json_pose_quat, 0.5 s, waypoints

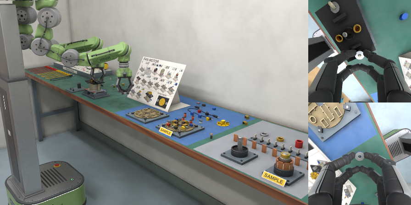R 410 -423 110, -1 0 -100, -86 51 1, 16, tips 19 -16 147, 18 16 146, -18 6 143, -18 -7 143. L 409 -107 119, 0 1 -100, 88 -48 -1, 13, tips 18 14 146, 18 -15 145, -18 -4 141, -18 6 141. Base. Camera -642 -2010 641, 60 74 -30, 78 -63 -2
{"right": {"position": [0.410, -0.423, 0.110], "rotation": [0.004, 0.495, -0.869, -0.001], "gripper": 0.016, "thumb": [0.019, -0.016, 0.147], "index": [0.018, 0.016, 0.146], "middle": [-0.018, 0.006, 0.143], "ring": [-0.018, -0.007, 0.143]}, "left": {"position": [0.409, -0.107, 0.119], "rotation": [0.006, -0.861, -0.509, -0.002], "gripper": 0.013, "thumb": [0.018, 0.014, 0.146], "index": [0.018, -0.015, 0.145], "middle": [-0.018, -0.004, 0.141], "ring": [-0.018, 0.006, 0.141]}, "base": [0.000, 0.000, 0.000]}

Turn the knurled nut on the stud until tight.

{"right": {"position": [0.410, -0.423, 0.109], "rotation": [0.005, 0.498, -0.867, -0.001], "gripper": 0.003, "thumb": [0.019, -0.004, 0.142], "index": [0.014, -0.002, 0.139], "middle": [-0.018, 0.000, 0.140], "ring": [-0.018, -0.001, 0.140]}, "left": {"position": [0.406, -0.111, 0.121], "rotation": [0.003, -0.861, -0.508, -0.002], "gripper": 0.021, "thumb": [0.019, 0.019, 0.146], "index": [0.018, -0.019, 0.146], "middle": [-0.018, -0.013, 0.142], "ring": [-0.018, 0.014, 0.143]}}
